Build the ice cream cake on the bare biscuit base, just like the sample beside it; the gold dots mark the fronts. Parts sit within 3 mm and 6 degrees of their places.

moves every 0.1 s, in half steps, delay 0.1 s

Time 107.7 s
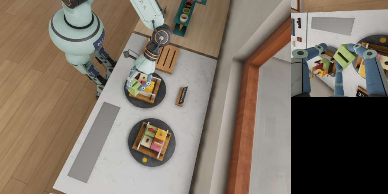C565 R501674349462580454549560563054t500458647i529514649m471514649e468578426

R581480578504458500500
R573488571504462500500
R564496563502466498500
R545512543502476498500
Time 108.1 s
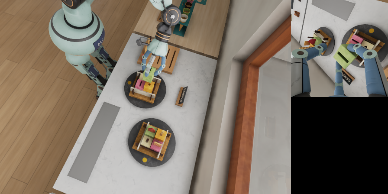C565 R518671365477581446528559576054t500458647i529514649m471514649e468574435

R524522524502488500500
R509518509
hold
R498500500500500498500
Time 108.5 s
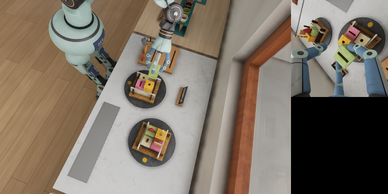C565 R521675368479581445524559578054t500458647i529514649m471514649e470575436

hold
hold
R498498498496502500500
R498502498492502497500
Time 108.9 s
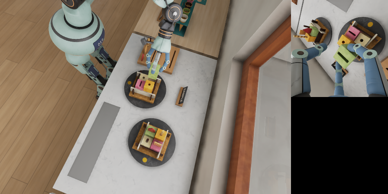C565 R521674368480580444524559577054t500458647i529514649m471514649e470575436

R498524500494502498500
R500542500
R500544500
R500534500
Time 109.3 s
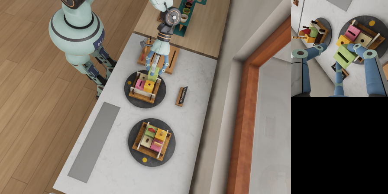C565 R521681367480579442526561575054t500458647i529514649m471514649e472577435

R498522498
R498516498
R500510498
R498508498
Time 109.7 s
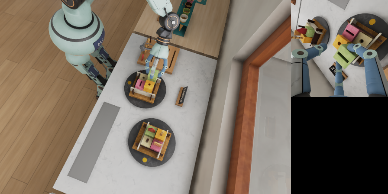C565 R521685367480579442526561575054t500458647i529514649m471514649e474579434

R494508500
R492510501
R496510502
R498510500
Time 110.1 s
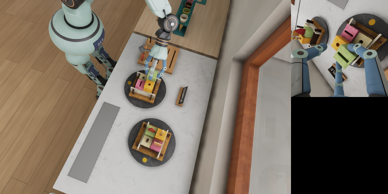C565 R520687367480579442526561575054t500458647i529514649m471514649e475580433

R500512500
R500514500
R500510500
hold
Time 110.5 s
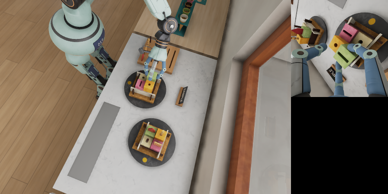C565 R520690367480579442526561575054t500458647i529514649m471514649e476581433

hold
R500510500
R502524502
R502530502
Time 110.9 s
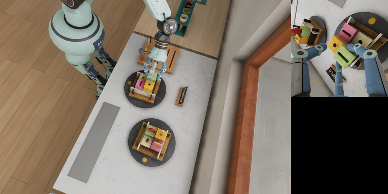C565 R520693367480579442526561575054t500458647i529514649m471514649e477582432

R502526502
R502520500
R500516500
R500510500
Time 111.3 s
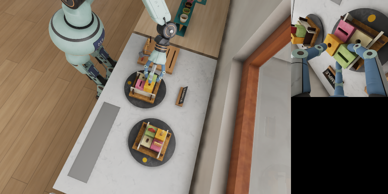C565 R520698367480579442526561575054t500458647i529514649m471514649e479584431

R500504500
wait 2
Ri495499499m505499499
Ri499500500m501500500
Rt500498500i502501500m498501500
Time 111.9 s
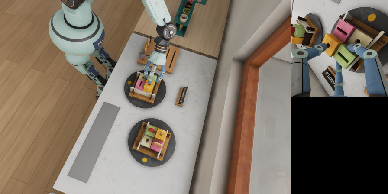C565 R520699367480579442526561575055t500458647i529514649m471514649e480585431

Rt500495500i504502499m496502499
Rt500492500i511507498m489507498
R500496500t500496500i510508498m490507498
R500480500t500502500i505505498m495505498
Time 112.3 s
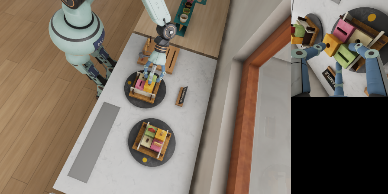C565 R520698367480579442526561575069t500452647i536518649m464518648e480585431

R500460500t500506500i500502499m500502499
R500448500i498500499m502500499
R500446500t500503500
R500466500
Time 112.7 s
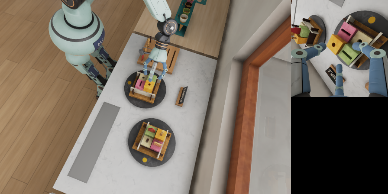C565 R520691367480579442526561575071t500457647i538522647m462521647e477581433

R500488500i499500500m501500500
hold
hold
R500492524504510500500t500512500i490494500m510494500
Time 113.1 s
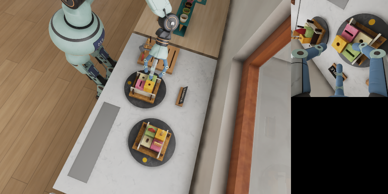C565 R520686367480579442526561575069t500458647i537521647m463521647e475579434

R501486550508520499500i490494500m511494500
R503488576515538493500t500513500i489494500m511494500
R501496596521554489500t500513500i489494500m511494500
R501504604521560485500t500512500i489494500m511494500
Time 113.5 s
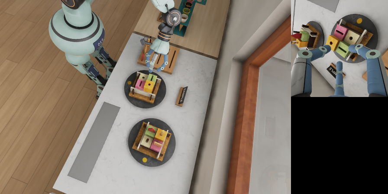C565 R520684377474583451539556573046t500469647i528516647m473516647e475578436

R501510604521564483500t500503499i496497499m504497499
R501514604519566481500t500507497i491495496m509495496
R499516604518568477500t500502499i498498499m502499499
R497520604516566475500t500506499i495497499m505497499
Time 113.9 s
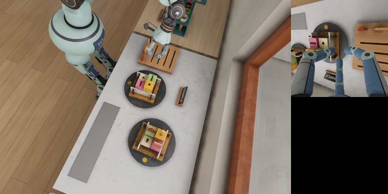C565 R520687401468592477576539553026t500479646i518511646m482510646e475577440

R497522604512566475500t500506499i493496498m507496498
R497526602508566474500t500507497i492495496m508495496
R497528604506564474500t500498501i501501501m499501501
R497534606502562474500t500494502i506503503m494503503
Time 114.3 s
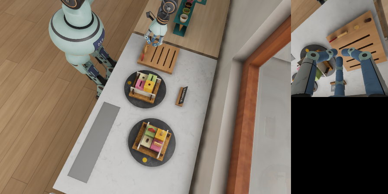C565 R521692427483599498598517506007t500488643i510506643m490506643e468572446

R497540600500556476500t500494503
R498540580499542482500
R498534556499526488500
R498520530500512494500
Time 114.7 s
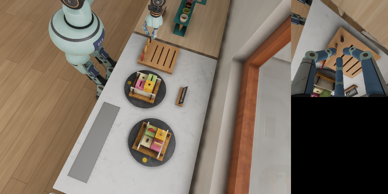C565 R521700445497600501596503472021t500481646i516509646m484509646e467570451

hold
R500502500
hold
hold
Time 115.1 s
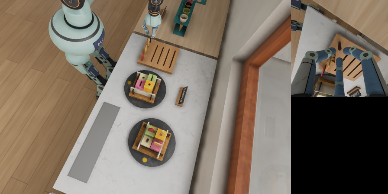C565 R521702449500600501594500467021t500481647i516509646m484509646e468571452

hold
R500512500
R500524500
R500532500
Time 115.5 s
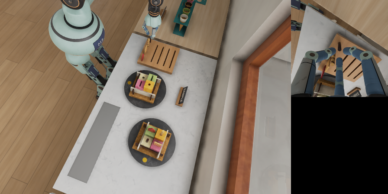C565 R521704449500600501594500467021t500481647i517509646m484509646e469571452

R500532500
R500526500
R500516500
R500508500
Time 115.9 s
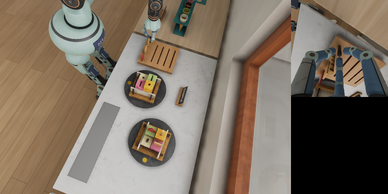C565 R521710449500600501594500467021t500481647i517509646m484509646e473574452

hold
hold
Rt500505500i496498500m503498500
hold
Rt500505500m504498500
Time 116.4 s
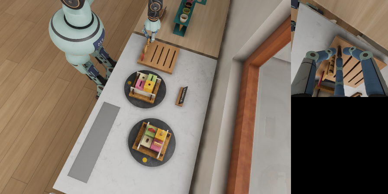C565 R521711449500600501594500467016t500485647i514508646m485508646e474575452

Rt500505500i496498500m504498500
Rt500505500i496498500m504498500
Rt500505500i496498500m504498500
Rt500501500i499500500m501500500
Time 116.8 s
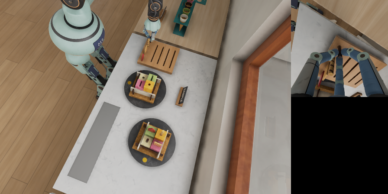C565 R521711449500600501594500467009t500489647i511507647m488506647e474575452

Rt500503498i496497498m504498498
Rt500506496i491495495m508495495
Rt500509495i489493493m511494493
hold
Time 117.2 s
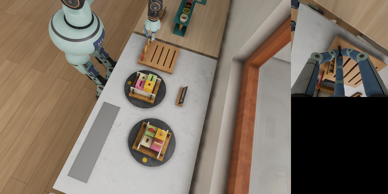C565 R521711449500600501594500467006t500490646i510506646m489506646e474575452

R500494500i490494494
R500486500i490495494
R500476500
R500468500
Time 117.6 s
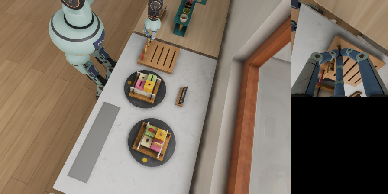C565 R521708449500600501594500467006t500490646i510506646m490506646e472573452

R500462500
R500464500
R500476500
hold
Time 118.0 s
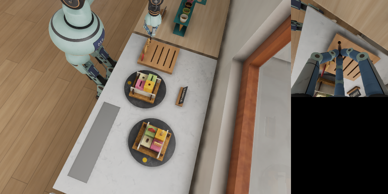C565 R521701449500600501594500467006t500491646i510506646m490506646e467570452

hold
hold
R498476494
R497446486502502500500
R492420469502504496500
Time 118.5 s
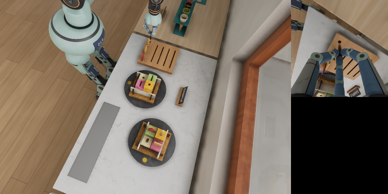C565 R521699448500600501594500467006t500490646i510506646m490506646e465569452

R489404451500508494500
R485406431501512492500
R482414417501516488500
R479430402501518486500
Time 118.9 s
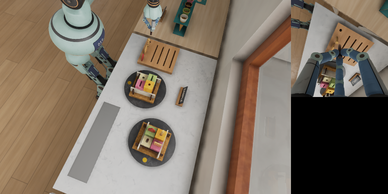C565 R519679438505600502592496462006t500491646i510506646m490506646e450562451

R477444394499520484500
R476462388497522482500
R474478384497524482500
R474494380495526480500
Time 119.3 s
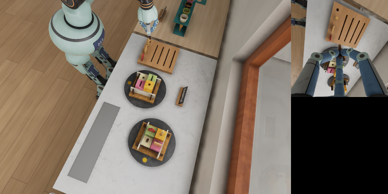C565 R514667416518598501584485449006t500491646i510506646m490506646e438559451

R474510382495526480500
R474532384493524481500
R477552392493524481500
R480578410493520485500
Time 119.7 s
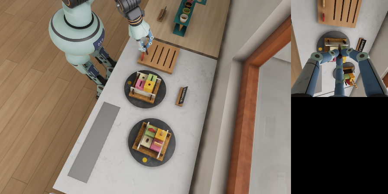C565 R508668390532595494570472435006t500491646i510506646m490506646e439560447

R485594433495516490500
R491588463496510494500
R495570486
R498538498
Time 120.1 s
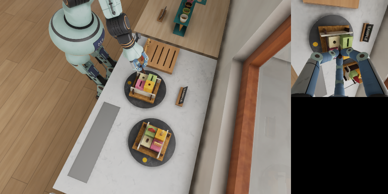C565 R505685375539591487559464428006t500491646i510506646m490506646e447565433

R500512502
hold
hold
R500510502
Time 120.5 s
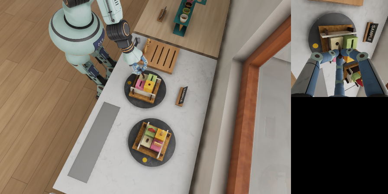C565 R504690375539591486559464428006t500491646i510506646m490506646e449566430

R498518504498500500500
R496516504
R496510502
R498508500
